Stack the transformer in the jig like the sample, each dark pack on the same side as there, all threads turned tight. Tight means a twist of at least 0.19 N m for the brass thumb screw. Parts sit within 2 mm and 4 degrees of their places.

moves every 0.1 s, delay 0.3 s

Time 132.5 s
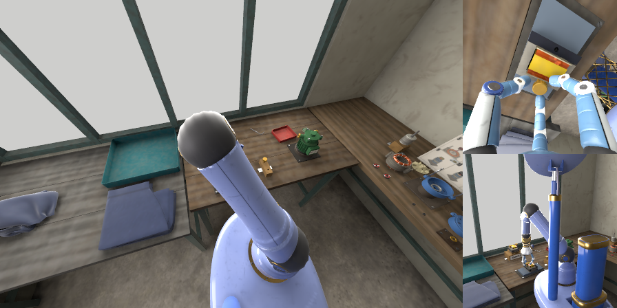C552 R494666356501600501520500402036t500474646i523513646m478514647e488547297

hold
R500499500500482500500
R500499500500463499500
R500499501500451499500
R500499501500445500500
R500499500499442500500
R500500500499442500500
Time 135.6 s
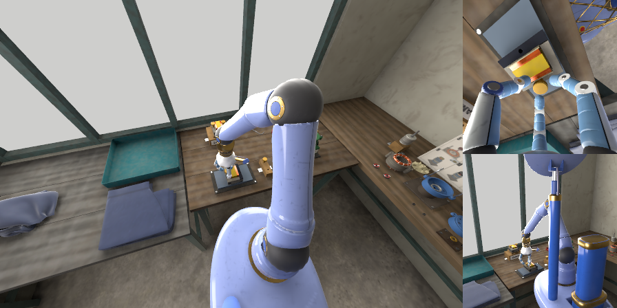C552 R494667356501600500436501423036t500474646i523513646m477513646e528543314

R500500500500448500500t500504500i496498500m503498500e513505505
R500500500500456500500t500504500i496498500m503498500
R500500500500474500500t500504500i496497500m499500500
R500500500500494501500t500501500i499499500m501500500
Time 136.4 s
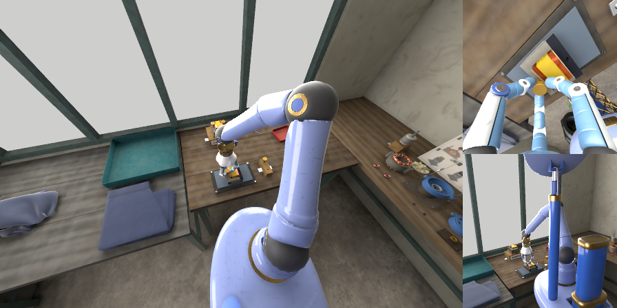C552 R494666357501600500555500416023t500482647i516510647m481510647e538547319

R500499500500558500500
R500499500500558500500i480491489
R499499500500559500500
R499499500500558500500
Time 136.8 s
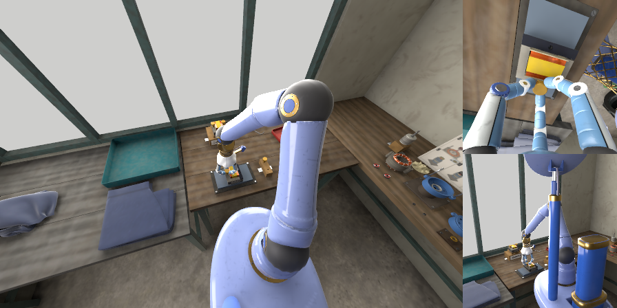C552 R494667356501600500492500400019t500484646i516508646m484510646e533544316

R499499500500558500500
R499499501500558500500m516487490
R499498501500558500500
R499498501500559500500i479492488
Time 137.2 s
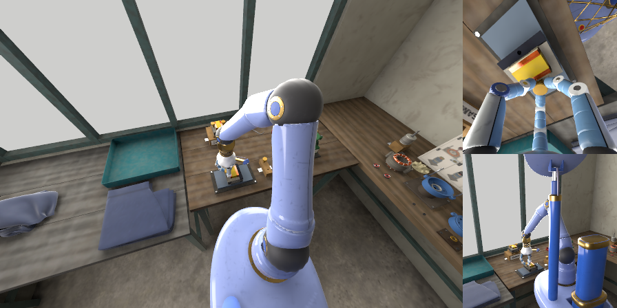C552 R494667356501600500420501441019t500484646i516508646m485510645e526542313

R499499501500558500500
R500498501501559500500
R500498501501559500500
R500498502500558500500
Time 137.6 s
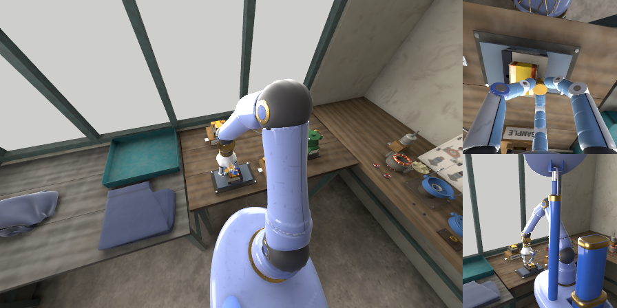C552 R494666356501600500401501511019t500483646i516508646m484510645e520541310

R500498502500558500500
R500498501500558500500
R501498501501559500500
R501498501501558500500
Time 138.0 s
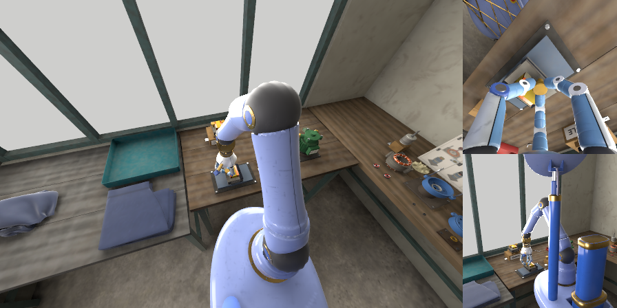C552 R494666356501600500453500588019t500483646i515508646m484509646e515541308

R501498501500558500500
R501498501500558500500
R501498500500558499500i480493489m517487490
R501498500500558499500e482502492
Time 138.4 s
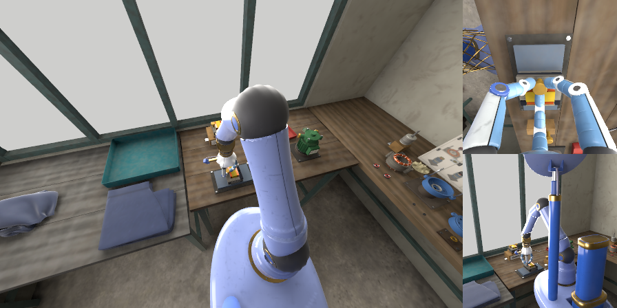C552 R494666356501600501536499593019t500483646i515508646m484509646e509541305

R501498500501559500500
R501498499501558500500
R501498499500558500500
R501499499500558500500
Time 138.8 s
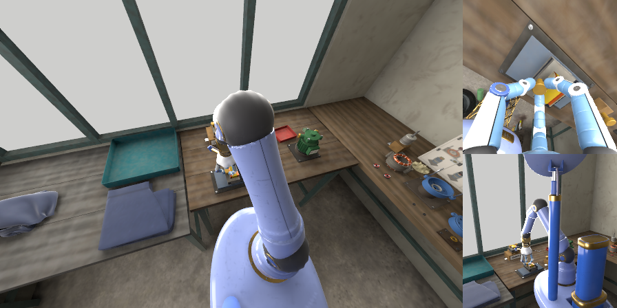C552 R494666356501600500594499533019t500483646i514508646m483509646e503542303

R501499499500558499500
R500498499500557499500t500512494i486493492m514491492
R500499499500552499500t500504498i495498498m505497498
R500498499501544500500t500499500i501500500m499500500
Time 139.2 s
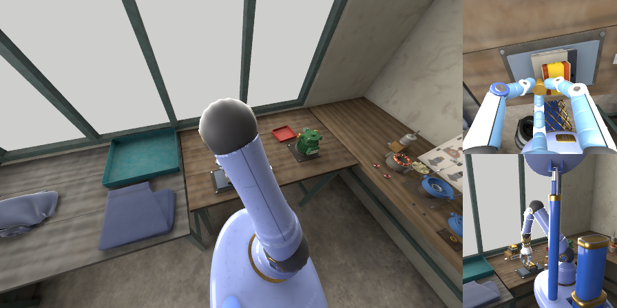C552 R494666356501600501587499450019t500483646i514509646m483508646e496544300

R500499500501526500500t500499500i501501500m499500500
R500499500500510500500t500498500m498500500
Rt500498500i501502500m498500500
Rt500494500i505504500m495503500
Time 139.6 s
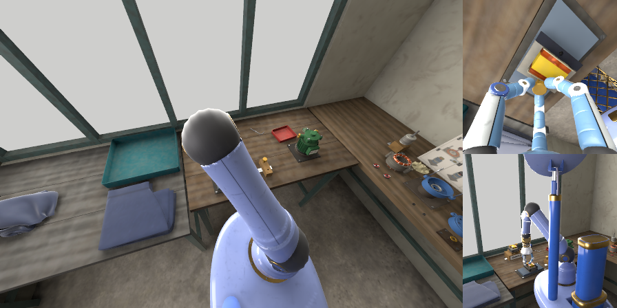C552 R494666356502600500529500404021t500482646i516509646m482509646e489547297

Rt500494500i506504500m496503500
hold
Ri503501500
R500500500500493500500t500499500m500501500
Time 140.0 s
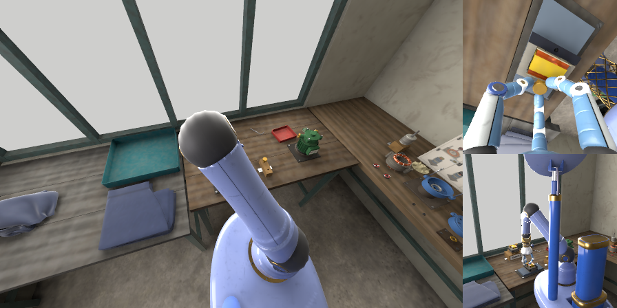C552 R494666356501600501521500402027t500479646i518511647m480510647e488547297

R500500500499477500500
R500499500499461500500
R500499500500449500500
R500500499500443500500
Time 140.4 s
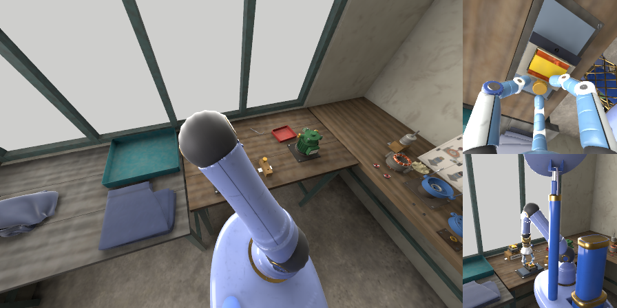C552 R494666356502600500522500402036t500474646i523514647m477512647e489547297

R500500500500442500500
R500499500500442501500
R500499500499442501500
R500499500499441500500
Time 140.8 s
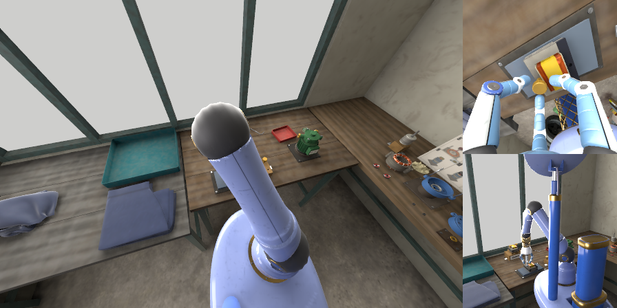C552 R494666356502600500580498441037t500474646i523513647m477513647e494545299

R500500500500441500500
R500500500500442501500
R500500500499443501500
R500499500499442500500
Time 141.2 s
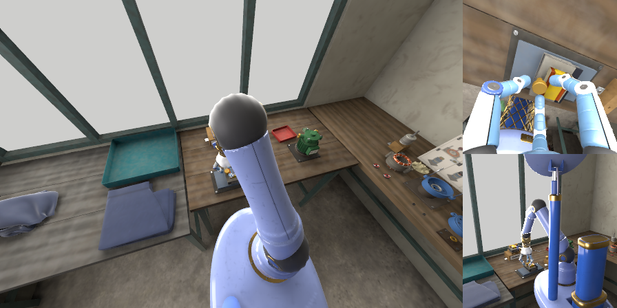C552 R494666356502600500597498523037t500474646i523513647m477513647e501542302

R500499500500442500500
R501500500500441501500
R501500500499442500500
R500500500499441500500
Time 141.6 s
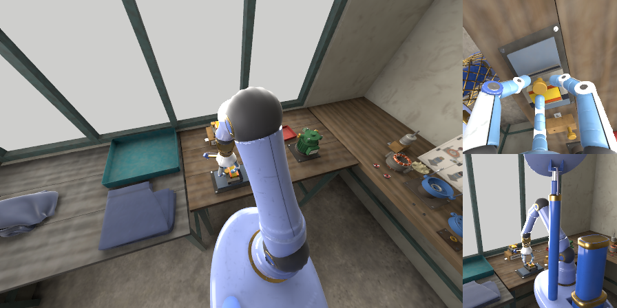C552 R494666356501600500547499588037t500474646i523513647m477513647e508541305

R499500500500442500500
R500500500500442500500
R500500500499442500500
R500500500499442500500
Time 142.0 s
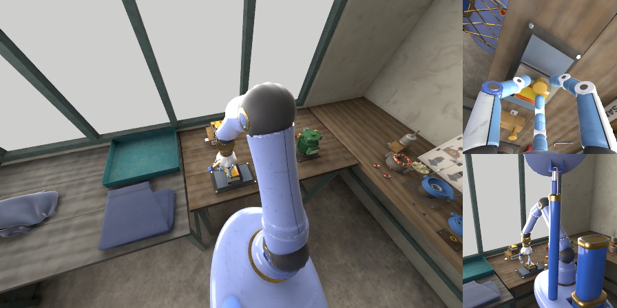C552 R494666356501600500463500593037t500474646i523513647m477513647e514541307

R500500500500442500500
R500499500500442500500
R500499500500442500500
R501500500500442500500
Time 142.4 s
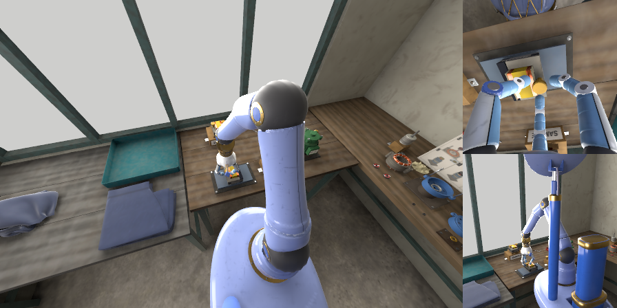C552 R494666356501600500406501533037t500474646i523513647m477513647e520542310

R501500500499442500500
R500500500499441500500t500504500i496498500m504498500e512504507
R500500500500442500500
R500500500500442500500t500504500i496497500m504498500
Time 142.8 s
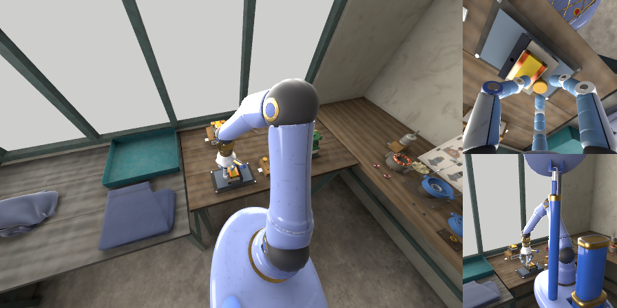C552 R494666356501600500408501460037t500474646i523513647m477513647e526542313

R500500500500442500500t500504500i496497500m504497500
R500500500500445500500t500504500i496497500m504497500
R500500500500450500500t500504500i496498500m504497500
R501500500500461500500t500504501i498499500m501500500
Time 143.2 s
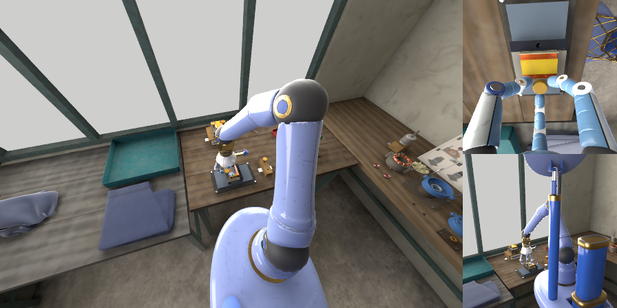C552 R494666356502600500471501404030t500477646i520512647m480511647e531544316

R500500500500479501500t500501499i497498498m504499498
R500500500500500501500t500506497i490493495m513495494
R500500500500523500500t500512493i483489490m520491489
R500500500500540500500t500515492i480488488m523490487
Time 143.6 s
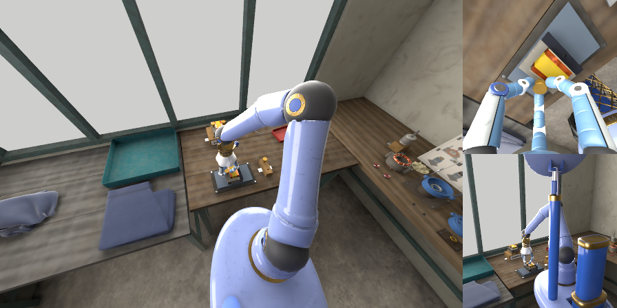C552 R494667356502600501551500414022t500482647i517510647m482508647e537546319

R500499500500551500500t500514493i480490488
R500499500500557500500i479491488m520489488
R500499500500559500500
R500499500500558500500
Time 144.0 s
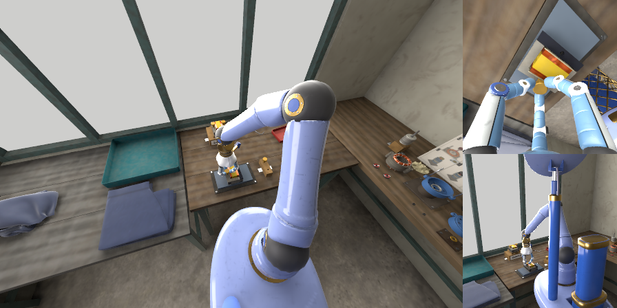C552 R494667356501600501537500407019t500483645i516508646m484508646e536546318

R500499500500558500500
R500499500500558500500
R500499500500558500500
R499499500500558500500i478492488m520489488
